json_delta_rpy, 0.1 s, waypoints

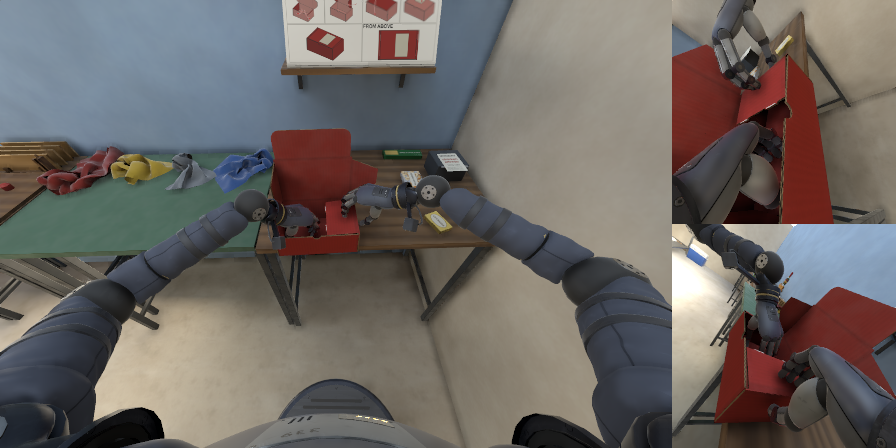R 566 -48 957, 16 36 -92, 32 86 39, 41, tips 15 19 124, 22 73 125, 4 75 125, -12 75 122, -27 77 109. L 549 105 888, 14 6 -99, -50 86 -2, 40, tips 14 -20 124, 21 -75 125, 4 -76 125, -13 -77 121, -28 -79 109. Base. Head 1 49. Camera 124 0 1426, 66 1 -75, 1 -100 0

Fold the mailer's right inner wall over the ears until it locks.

{"right": {"position": {"x": 0.5, "y": 7.7, "z": -10.6}, "rotation": {"roll": -7.4, "pitch": 3.6, "yaw": 15.0}, "grip": 0.43, "thumb": {"thumb_x": 0.3, "thumb_y": -0.2, "thumb_z": -0.4}, "index": {"index_x": -1.0, "index_y": 0.5, "index_z": 0.0}, "middle": {"middle_x": 0.2, "middle_y": -0.2, "middle_z": 0.4}, "ring": {"ring_x": 0.0, "ring_y": 0.7, "ring_z": -0.1}, "little": {"little_x": -0.1, "little_y": -0.2, "little_z": 0.0}}, "left": {"position": {"x": -0.4, "y": 3.6, "z": -15.5}, "rotation": {"roll": -0.3, "pitch": 0.8, "yaw": 0.6}, "grip": 0.45, "thumb": {"thumb_x": 0.9, "thumb_y": 3.0, "thumb_z": 1.0}, "index": {"index_x": 0.5, "index_y": -1.5, "index_z": 0.5}, "middle": {"middle_x": 0.0, "middle_y": 0.4, "middle_z": 0.0}, "ring": {"ring_x": 0.0, "ring_y": -0.1, "ring_z": 0.0}, "little": {"little_x": 0.1, "little_y": -0.2, "little_z": 0.0}}, "base": {"forward": -0.2, "left": 0.0, "turn_left": 0.0}, "head": {"pan": -0.2, "tilt": 0.0}}
